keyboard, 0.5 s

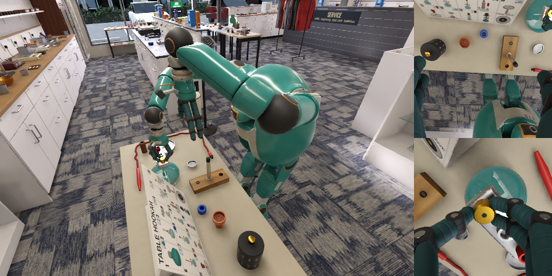R -239 623 719, -1 100 -1, -98 -1 21, 17, tips 0 -18 145, 12 16 146, -12 16 147. L -73 326 544, 0 100 0, -40 0 92, 126, tips 0 75 145, 12 -74 147, -12 -74 147. Base. Camera 818, -2 58 81, 100 4 0

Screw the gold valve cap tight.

R> a1 s2 k1 e61 l1 x15 middle 0 1 0
